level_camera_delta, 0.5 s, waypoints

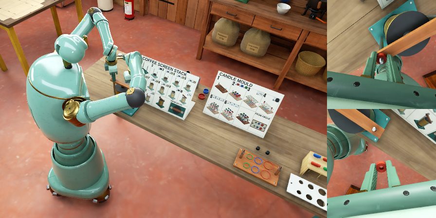R -98 1034 1097, 0 100 0, 96 0 28, 21. L -242 1082 1236, 1 100 0, 27 0 -96, 21. Base. Camera 1290, 5 74 67, 100 -7 0

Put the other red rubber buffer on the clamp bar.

R498501507500500500480 L498493500500500501519 B500500500
